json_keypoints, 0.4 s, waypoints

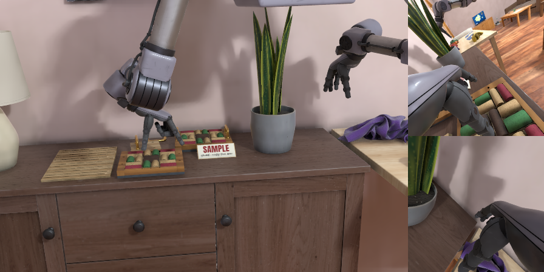R 301 -328 185, 0 1 -100, 100 0 0, 96, tips 15 -12 123, 26 105 124, 5 106 125, -16 106 122, -40 102 103. L 312 266 72, -14 -8 -99, 17 98 -10, 71, tips 15 12 123, 26 -105 125, 5 -43 76, -11 -40 66, -27 -38 59. Base. Camera -1003 505 499, 92 -26 -29, -28 -96 -3
{"right": {"points": [300.8, -329.9, 305.2, 243.2, -328.3, 185.0, 359.2, -328.1, 185.4], "thumb": [15.0, -12.0, 123.1], "index": [25.9, 105.4, 124.4], "middle": [5.0, 106.3, 125.3], "ring": [-16.1, 106.2, 121.7], "little": [-39.7, 102.0, 103.2]}, "left": {"points": [329.5, 275.7, 190.2, 320.2, 311.3, 67.1, 304.4, 221.7, 76.4], "thumb": [15.4, 12.4, 123.0], "index": [25.9, -105.0, 124.6], "middle": [5.0, -43.1, 75.7], "ring": [-11.3, -40.1, 65.9], "little": [-27.1, -37.7, 59.4]}, "base": [0.0, 0.0, 0.000]}

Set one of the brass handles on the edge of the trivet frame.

{"right": {"points": [300.7, -330.3, 305.4, 243.0, -328.7, 185.2, 359.0, -328.3, 185.5]}, "left": {"points": [356.5, 290.4, 195.4, 335.5, 315.3, 73.4, 346.6, 237.4, 81.2], "thumb": [14.4, 4.1, 124.1], "index": [25.3, -95.1, 125.8], "middle": [5.0, -43.5, 74.6], "ring": [-11.5, -40.0, 66.0], "little": [-27.2, -37.1, 58.7]}, "base": [-0.1, 0.2, 0.000]}
